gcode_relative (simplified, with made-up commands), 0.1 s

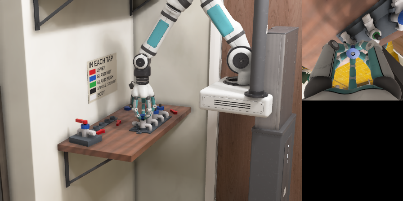R 474 115 74, 0 -1 -100, -99 -11 0, 30, tips 0 -23 146, 23 -7 146, 14 19 146, -13 18 146, -21 -7 146. Base. Camera -485 1873 666, 45 -86 -25, -89 -46 0

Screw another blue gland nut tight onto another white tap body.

G91 G1 X-0.1 Y0.2 Z-2.6 A0.0 B0.0 C0.0 S14.9
